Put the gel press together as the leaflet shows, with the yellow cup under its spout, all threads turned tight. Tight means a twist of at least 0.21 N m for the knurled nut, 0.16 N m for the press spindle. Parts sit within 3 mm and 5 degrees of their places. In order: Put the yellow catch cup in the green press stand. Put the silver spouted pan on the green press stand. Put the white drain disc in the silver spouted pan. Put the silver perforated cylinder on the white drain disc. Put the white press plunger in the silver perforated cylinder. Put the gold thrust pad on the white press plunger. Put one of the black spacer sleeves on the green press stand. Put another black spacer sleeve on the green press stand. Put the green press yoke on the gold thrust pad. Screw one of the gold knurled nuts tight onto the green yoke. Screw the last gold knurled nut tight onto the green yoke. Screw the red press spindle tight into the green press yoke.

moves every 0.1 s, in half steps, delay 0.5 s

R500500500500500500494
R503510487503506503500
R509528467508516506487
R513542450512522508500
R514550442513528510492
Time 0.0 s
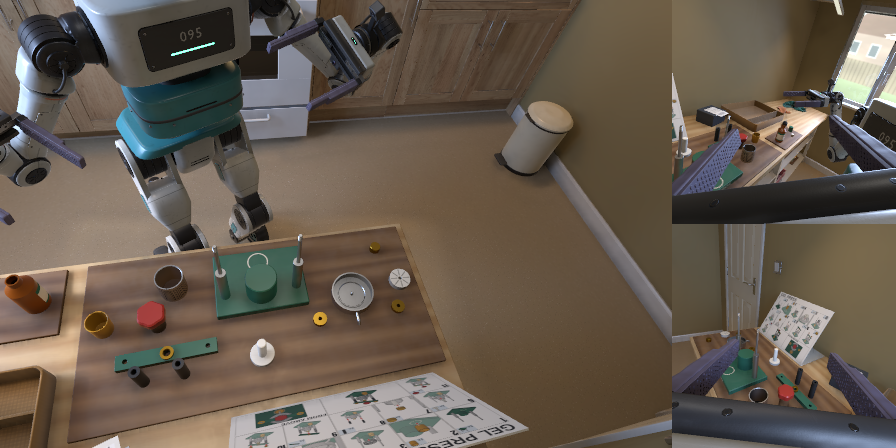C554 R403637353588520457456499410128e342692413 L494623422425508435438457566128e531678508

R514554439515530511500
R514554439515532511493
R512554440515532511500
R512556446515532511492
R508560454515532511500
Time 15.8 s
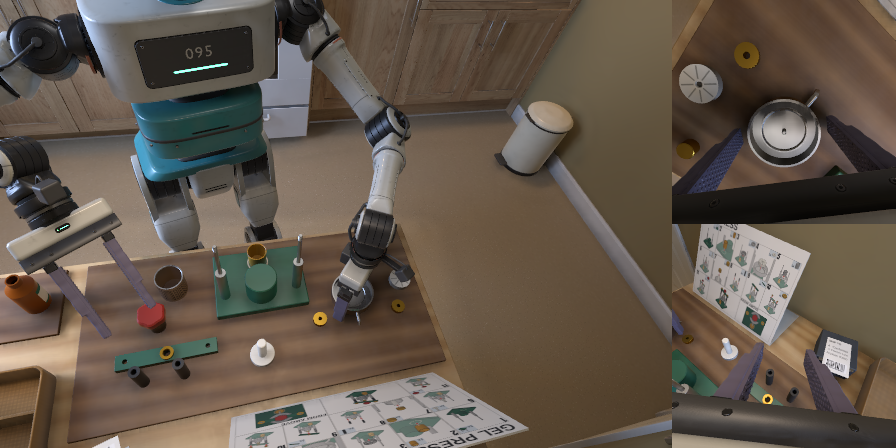C554 R443654306554563444429500430059e337635358 L537712350500600501452500412121e550651423

hold
hold
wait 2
L500500500500500500494
hold
hold
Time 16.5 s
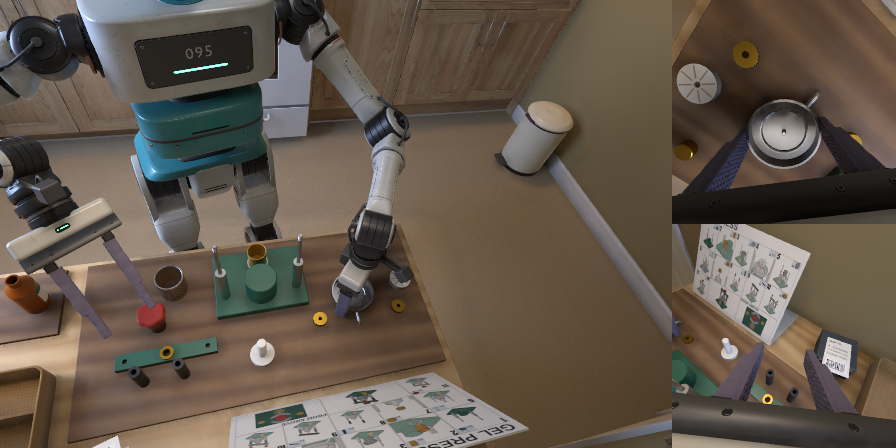C554 R443654306554563444429500430059e337635358 L537712350500600500452500412095e550651423

L495476497
L491454492500506500500
L483448486500528500500
L477458485500550500500
L473464481500558500500
L469466476500560500500
L467468473500560500500
L465470474500560500500
L464470473498560501500
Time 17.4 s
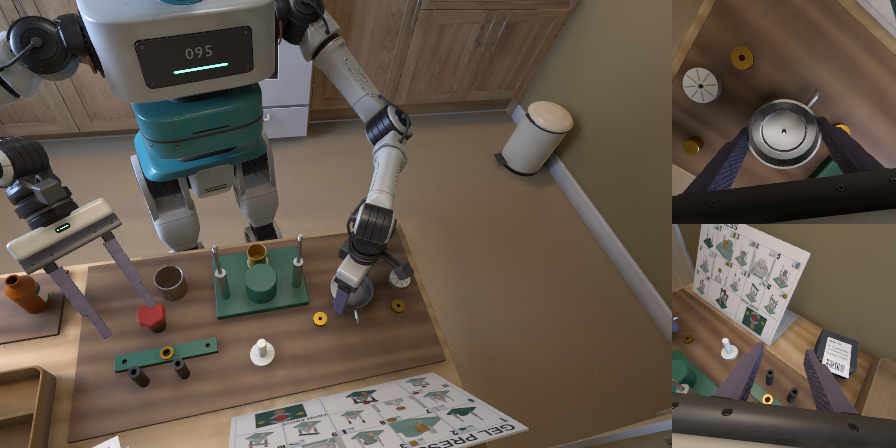C554 R443654306554563444429500430059e337635358 L535704348500600500444500417095e550648421

L461470472498560501500
L460472474500558500500
L459476477500558500500
L459478479498560501500
L462480482497560500500
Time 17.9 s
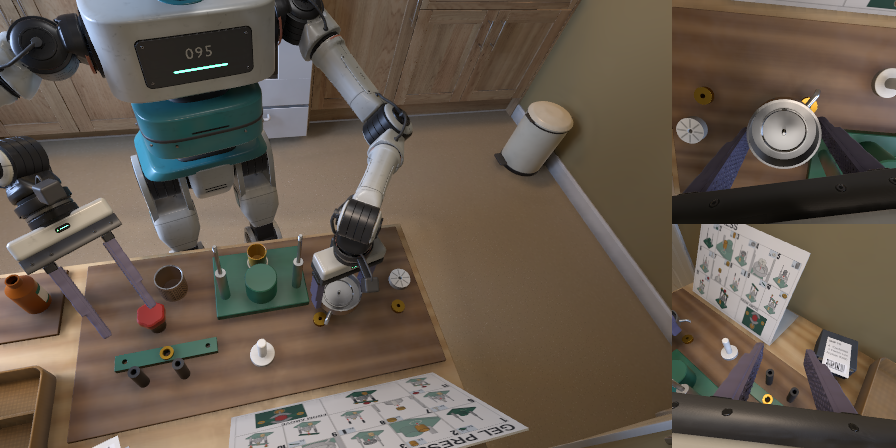C554 R443654306554563444429500430059e337635358 L527696342500600501408500460095e547641413

L462486485500560500500e475490479
L463490487500560500500
L460492489500560500500
L461494494500560500500
L458496496500560500500
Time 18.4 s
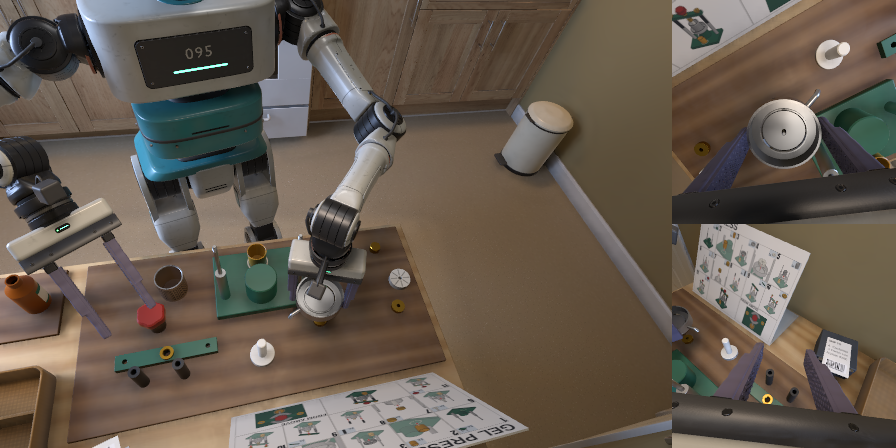C554 R443654306554563444429500430059e337635358 L516689335500600500401500516095e541634405

L456500500500560500500
L460500508500560500500
L462498514500560500500
L465498521500560500500
L468498527501560502500
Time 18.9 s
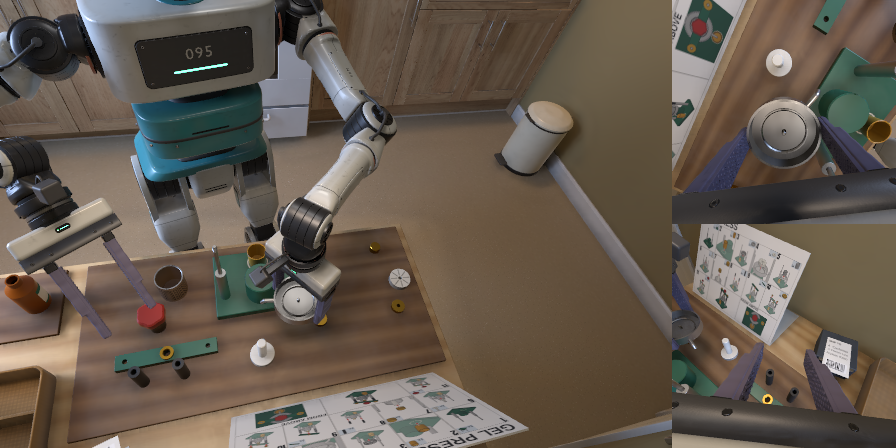C554 R443654306554563444429500430059e337635358 L504686332500600500429500571095e534631399

L471500537501560502500
L472500544501560502500e516512513
L475504545500560500500e512516511
L479510541500556500500e512514511
L485516528500544500500e509508508
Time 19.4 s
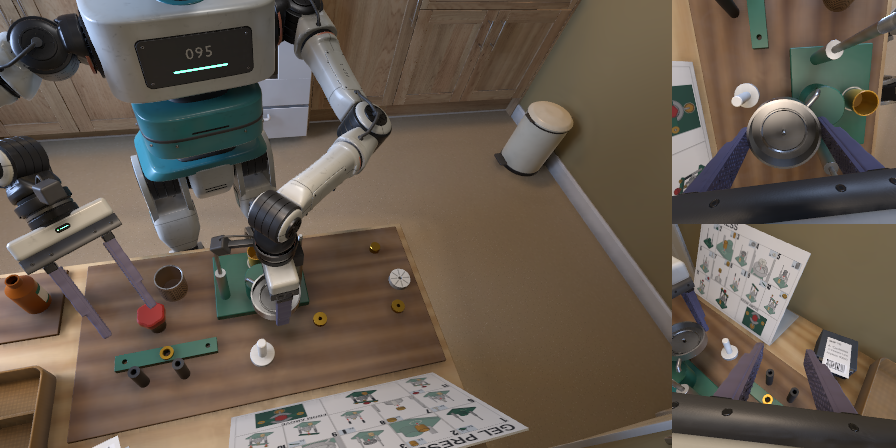C554 R443654306554563444429500430059e337635358 L495686335501600500474500596095e532630399

L490520519501528502500
L495514509503514500500
hold
hold
L500502500500502500500
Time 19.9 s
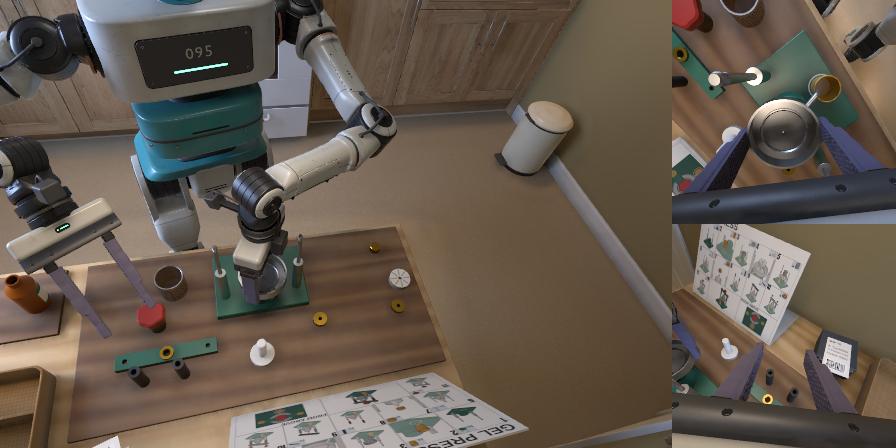C554 R443654306554563444429500430059e337635358 L487687346500600499530501596095e536633402

L500506500500504500500
L500512500
L500514500
hold
L500502500
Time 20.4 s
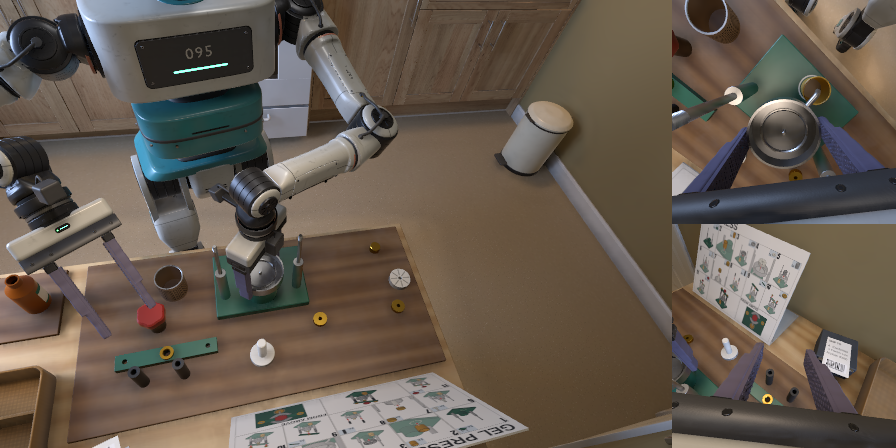C554 R443654306554563444429500430059e337635358 L486690348500600501542499591095e537634402

hold
hold
L500500500500502500510
L500500500500502500509
L500500500500500500500
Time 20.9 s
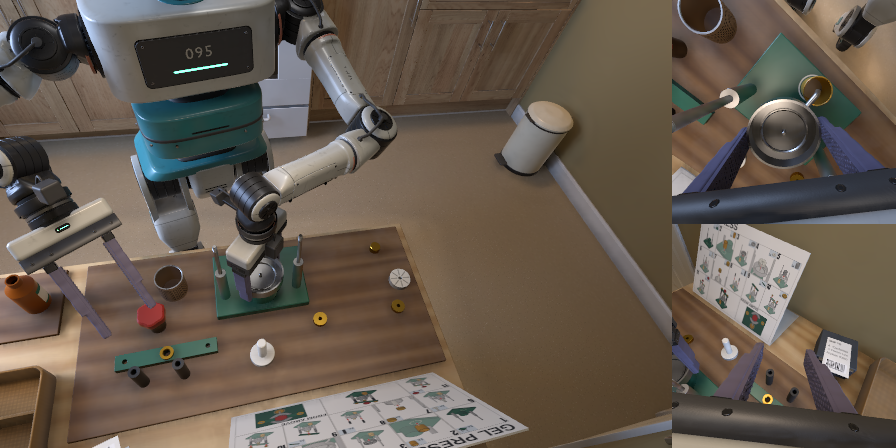C554 R443654306554563444429500430059e337635358 L486693348500600501544500590095e537635403

hold
L504488502
L510464502
L524454506501484507496e527474511
L540464513503456519500
L554482517503434526496
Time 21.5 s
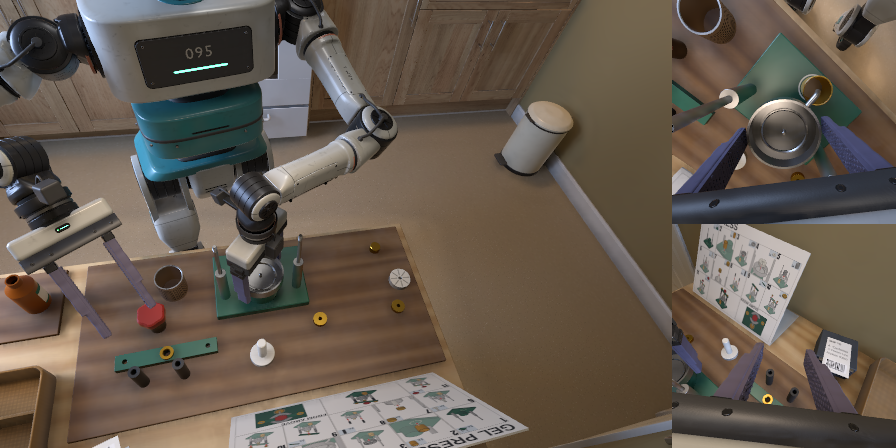C554 R443654306554563444429500430059e337635358 L486693348500600500545500590105e537635403

L557498518504426530500
L564508517500426531496
L574514516494426531500
L584520519492428528497
L592524519489432525500
